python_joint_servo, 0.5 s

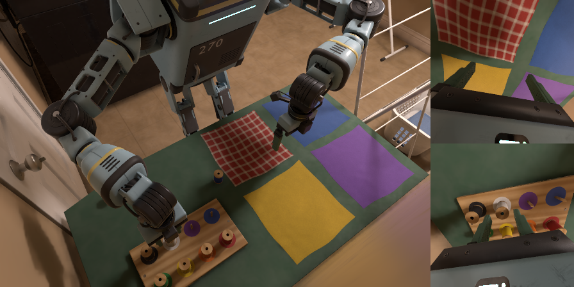R joints 78 63 -61 86 76 -88 18, 502 -459 880, 0 0 -100, -3 100 0, 48. L joints 112 14 -101 93 91 -79 79, 465 11 923, 0 0 -100, 0 100 0, 110. Torso joints 452. Base. Camera 771 -491 1645, -48 33 -81, 57 82 0
right.servo_j([1.364, 1.099, -1.070, 1.506, 1.324, -1.530, 0.316])
right.gripper.move(0.048)
left.servo_j([1.959, 0.237, -1.769, 1.623, 1.582, -1.377, 1.383])
left.gripper.move(0.110)
torso.move(0.452)
base.move(0.000, 0.000, 0.000)

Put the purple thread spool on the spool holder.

right.servo_j([1.279, 1.280, -1.043, 1.707, 1.382, -1.483, 0.355])
right.gripper.move(0.051)
